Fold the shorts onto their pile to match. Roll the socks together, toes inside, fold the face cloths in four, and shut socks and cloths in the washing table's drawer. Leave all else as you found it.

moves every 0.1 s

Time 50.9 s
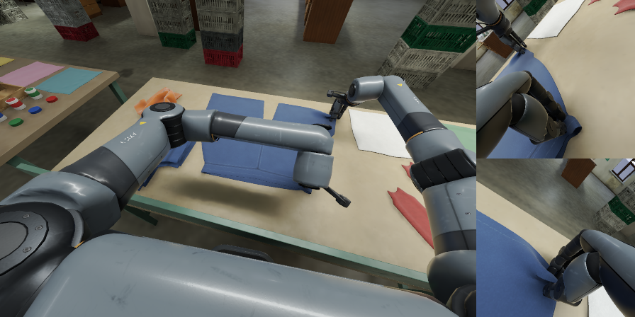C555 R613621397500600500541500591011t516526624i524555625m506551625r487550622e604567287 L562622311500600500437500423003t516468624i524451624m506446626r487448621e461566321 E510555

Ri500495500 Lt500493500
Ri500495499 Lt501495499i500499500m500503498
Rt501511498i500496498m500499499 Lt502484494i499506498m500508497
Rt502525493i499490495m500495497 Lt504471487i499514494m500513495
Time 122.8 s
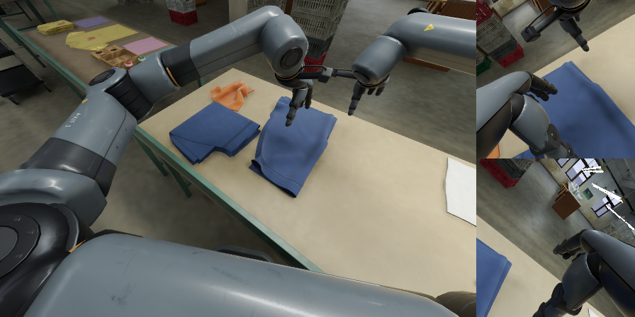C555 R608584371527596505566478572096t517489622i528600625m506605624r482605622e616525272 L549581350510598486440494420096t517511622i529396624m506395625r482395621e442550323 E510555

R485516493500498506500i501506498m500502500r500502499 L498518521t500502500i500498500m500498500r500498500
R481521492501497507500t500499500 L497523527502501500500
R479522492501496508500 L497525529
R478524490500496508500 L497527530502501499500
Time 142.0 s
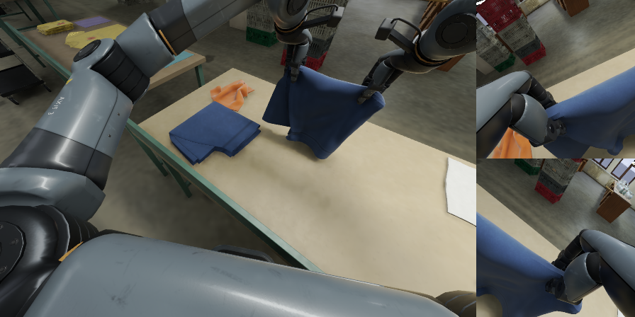C555 R586561345489599507548499588003t515532623i524551625m506554623r487549622e625521245 L546561367512599495454501411003t516469623i524450625m506448624r487451622e446538323 E510555

R509491485501498501500 L505492476501495499500
R510492484501497501500 L506492475500495499500
R511493484501497500500 L507493474500495499500
R511493484501497500500 L509493472501495499500
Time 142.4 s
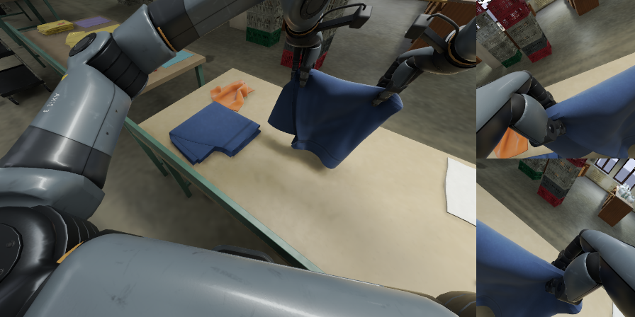C555 R590558339489599508545498589003t515532623i524551625m506554623r487549622e627521235 L548558357514599497460503408003t516469623i524450625m506448624r487451622e446536323 E510555

R512494483501497501500 L509494471501494499500
R512495483501497501500 L509494470500495499500
R513495483501497500500 L509494470500495499500
R513495482501497500500 L509496470500495499500
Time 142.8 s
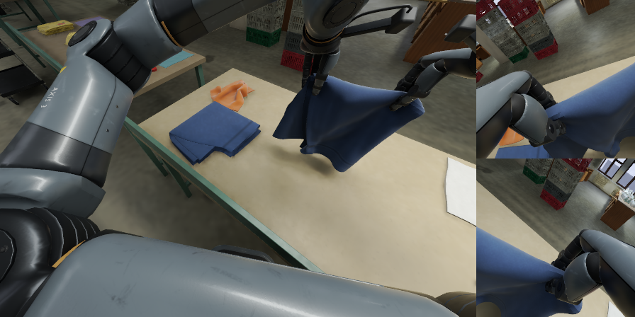C555 R596556331488599510540496591003t516532623i524551625m506554623r487549622e626522224 L553556343516599500469505405003t516468623i524450625m506448624r487451622e449532323 E510555

R513495482501498501500 L510497469501495499500
R513497482501498501500 L510497469501495499500
R513498483501497500500 L511497469500496499500m500509495
R513498483501498500500e495507477 L511497470500496499500
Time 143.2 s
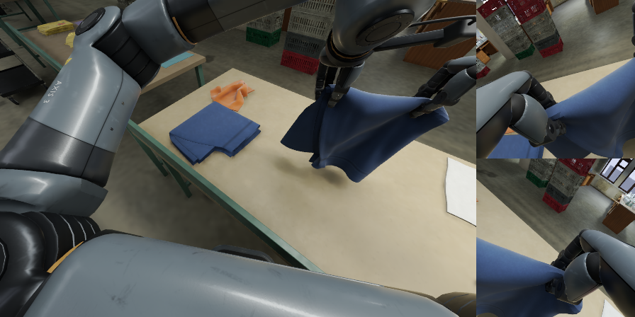C555 R602555323487599512537494593003t516532623i524551625m506554623r487549622e624523212 L558555329518598502476506403003t516468623i524450625m506448624r487451622e456528322 E510555

R513498484501498501500 L510498471500496500500
R512498484501498501500 L509499471500496500500
R511499485500498500500 L508499474500496499500
R506499491 L505499485e511500498
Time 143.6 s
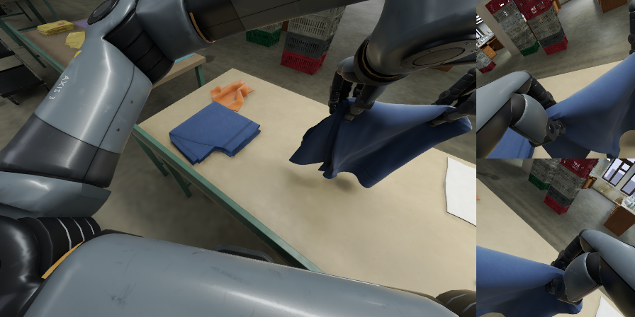C555 R607555317486598512535493594003t515532623i524551625m506554623r487549622e621526203 L561554318518598503482507402003t516468623i524450625m506448624r487451622e463525320 E510555

hold
L499500501500500500500
hold
hold
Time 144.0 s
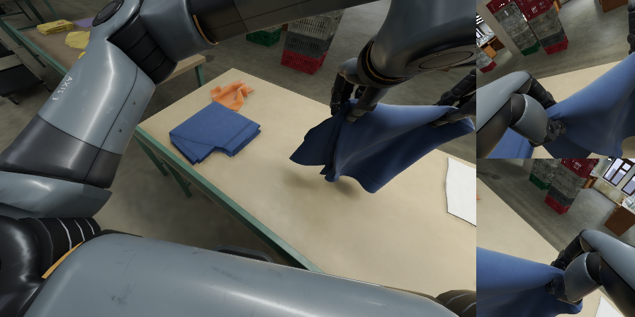C555 R607555317486598512534493594003t515532623i524551625m506554623r487549622e621526202 L562555318518598503482507402003t515468623i524450625m506448624r487451622e465525320 E510555

R501499499
L500499499
L501499499
hold
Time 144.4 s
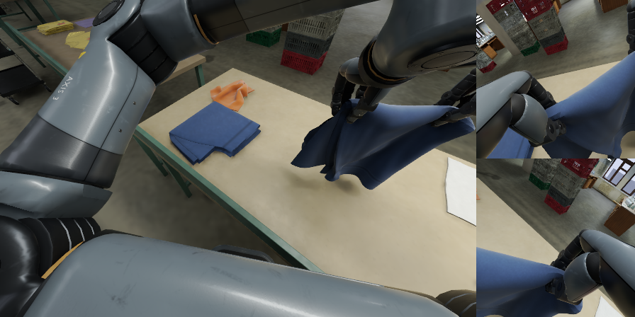C555 R607554317486598512535493594003t515532623i524551625m506554623r487549622e621526202 L562554317518598503482507402003t515468623i524449625m506448624r487451622e465525320 E510555

hold
hold
L499499500 B500500501
B500500507
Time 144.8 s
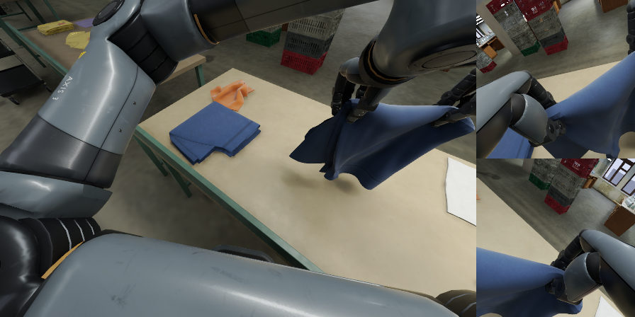C555 R607555317486598512535493594003t515532623i524551625m506554623r487549622e621526202 L562554317518598503482507402003t515468623i524449625m506448624r487451622e465525320 E510555

B500500518
B500500532
R498499501 L498499501 B500500543
B500500553
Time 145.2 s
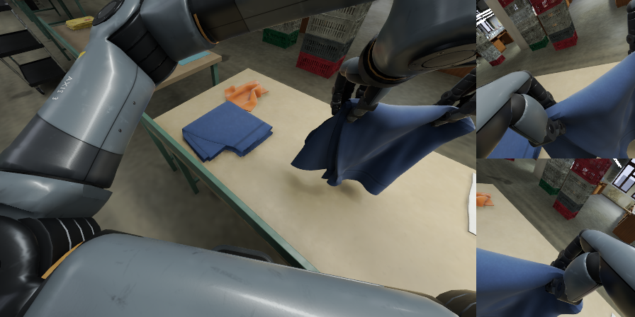C555 R607554317486598512535493594003t516532623i524551625m506554623r487549622e620526200 L562554318518598504482507402003t515468623i524450625m506448624r487451622e467525321 E510555

R498499501 B500500560
L499500500 B500500567
B500500572
R499499500 L498499500 B500500576
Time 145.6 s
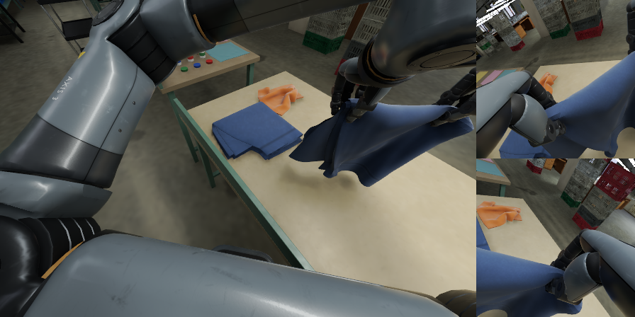C555 R607554317486598512535493594003t516533623i524551625m506554623r487549622e620526199 L562554318518598503482507402003t515468623i524450625m506448624r487451622e467525321 E510555

B500500578
B500500578
B500500575
B500500570
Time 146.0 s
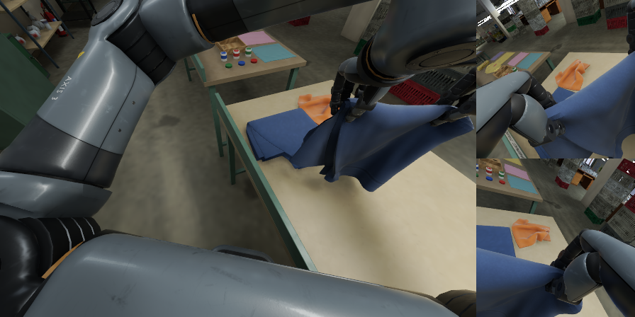C555 R607554317486598512535494594003t516533623i524551625m506554623r487549622e621526200 L561554318518598503482507402002t514468623i524450625m506447624r487451622e467525321 E510555

Lt507464484 B500500564
B500500556
B500500547
L501499499 B500500536
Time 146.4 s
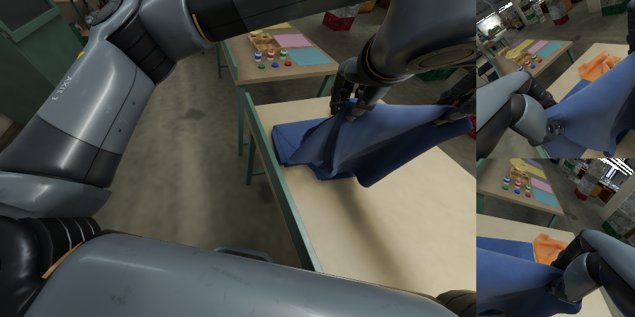C555 R607554317486598512535494594003t516533623i524551625m506554623r487549622e621526201 L561554318518598503482507402002t514468623i524450625m506447624r487451622e466525320 E510555

R501500498 B500500525
L501500498 B500500513
R501499498 L501500498
hold
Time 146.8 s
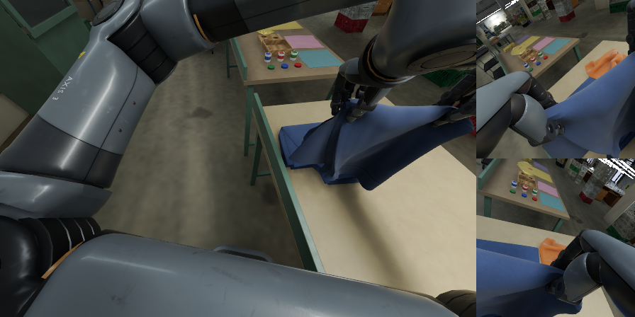C555 R607554317486598512535493594003t516533623i524551625m506554623r487549622e621526203 L562554317518598503482507402002t514468623i524450625m506447624r487451622e465525320 E510555

hold
hold
hold
hold
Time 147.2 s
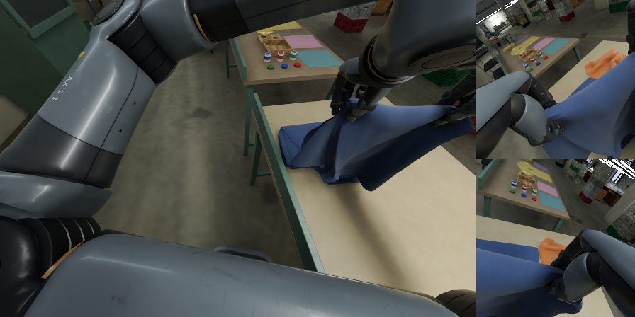C555 R607554317486598512535493594003t516533623i524551625m506554623r487549622e621526202 L562554317518598503482507402002t514468623i524450625m506447624r487451622e465525320 E510555

hold
hold
hold
hold
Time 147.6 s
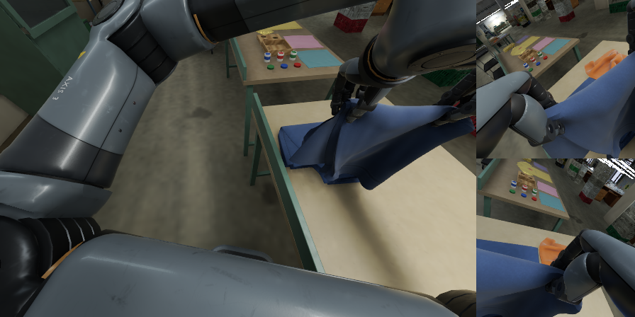C555 R607554317486598512535493594003t516533623i524551625m506554623r487549622e621526203 L562554317518598503482507402002t514468623i524450625m506447624r487451622e465525320 E510555

hold
hold
hold
hold
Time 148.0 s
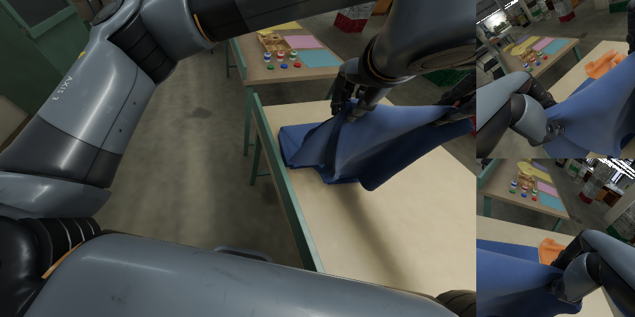C555 R607554317486598512535493594003t516533623i524551625m506554623r487549622e621526203 L562554317518598503482507402002t514468623i524450625m506447624r487451622e465525320 E510555

hold
hold
hold
hold
hold
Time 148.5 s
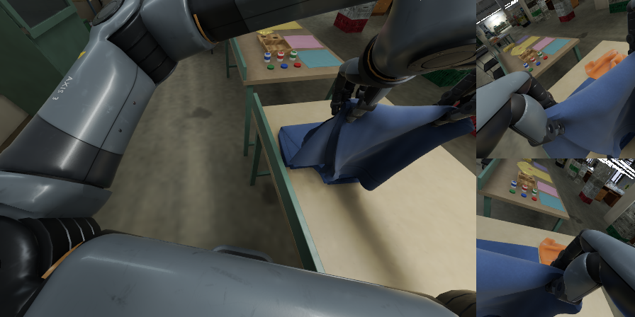C555 R607554317486598512535493594003t516533623i524551625m506554623r487549622e621526203 L562554317518598503482507402002t514468623i524450625m506447624r487451622e465525320 E510555

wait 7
R500500499 L500500498
R501505494 L501505493
R502510488 L503510486
R503512486500501500500 L504512483
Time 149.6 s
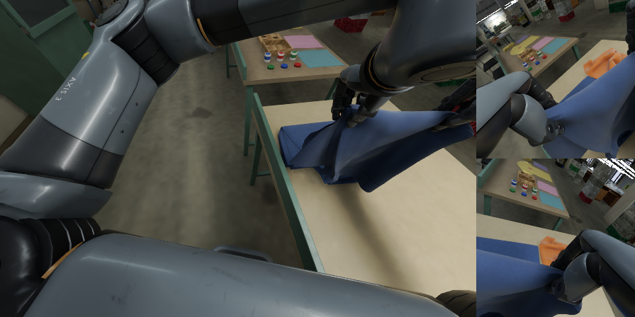C555 R608557314486598512535493594003t516533623i524551625m506554623r487549622e620527199 L563557314518598503482507402002t514467623i524450625m506447624r487451622e466526319 E510555

R504512487 L503513484
R503513489499501501500 L503514486499500500500
R502514491 L503513488
R501513494 L502513490499500500500
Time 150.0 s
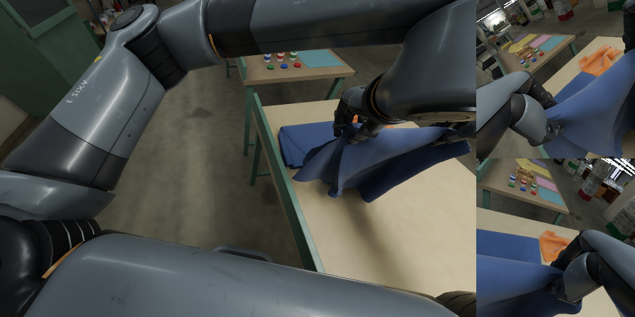C555 R609563310486598512536494593003t516533623i524551625m506554623r487549622e616528194 L564563308518598503482506402002t514467623i524450625m506447624r487451622e470527319 E510555

R502512495499501500500 L502513492
R501512496 L501512495
R500512499 L500512498499499500500
R499511504500498500500 L499511503
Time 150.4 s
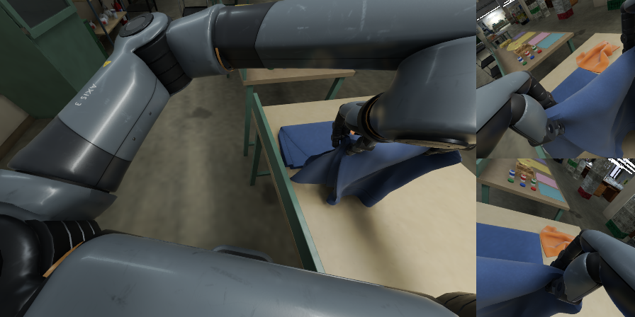C555 R610568308486598511537495593003t516533623i524551625m506554623r487549622e615528192 L565568306518598502482505402002t514467623i524450625m506447624r487451622e471529319 E510555

R499510508500497500500 L499510507499498500500
R498509513499497500500 L498510511500497500500
R497509518499496500500 L497509514500498500500
R497509522500496500500 L496509517500498500500
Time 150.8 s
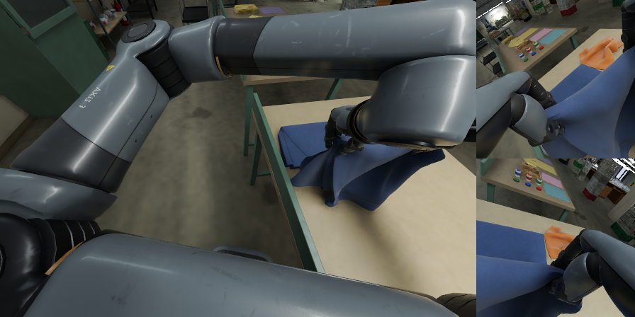C555 R609573314485598509532496595003t516533623i524551625m506554623r487549622e619527198 L564573310518598502486505401002t514467623i524450625m506447624r487451622e469532320 E510555

R496509524500497500500 L496509520499498500500e491510504
R495509524500497500500 L496508521499498500500
R495509524500496500500 L496508520500497500500
R496509523500496500500 L496509519500497500500
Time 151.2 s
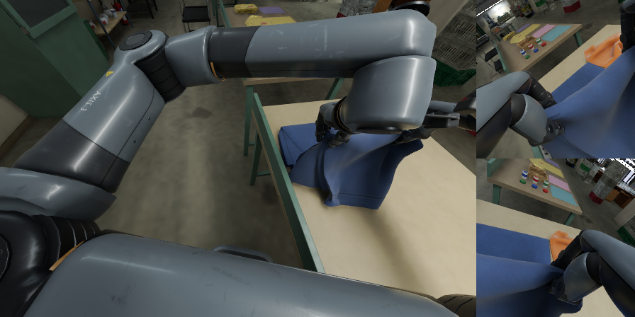C555 R608577323485598508528496596003t516533623i524551625m506554623r487549622e624525210 L563576318518598501488504401002t514468623i524450625m506447624r487451622e466535322 E510555

R497509521500497500500 L497510518
R496510519500497500500 L497510517500498500500
R496511518500497500500 L497511516
R497511517500498500500 L497511515499499500500
